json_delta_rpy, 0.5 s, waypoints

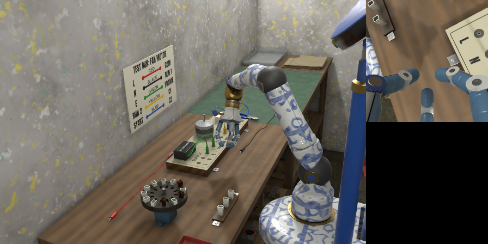R 420 -124 120, -5 52 -85, 52 -72 -47, 25, tips 0 -20 146, 18 11 146, -17 11 146. Base. Camera -85 1209 866, 42 -81 -41, -90 -44 -6

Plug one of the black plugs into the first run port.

{"arm": {"position": {"x": -19.6, "y": -154.5, "z": -43.9}, "rotation": {"roll": 13.7, "pitch": 19.0, "yaw": -23.1}, "thumb": {"thumb_x": 0.0, "thumb_y": -0.5, "thumb_z": -0.3}, "index": {"index_x": -0.3, "index_y": -0.1, "index_z": -0.1}, "middle": {"middle_x": 0.1, "middle_y": 0.0, "middle_z": 0.0}}}
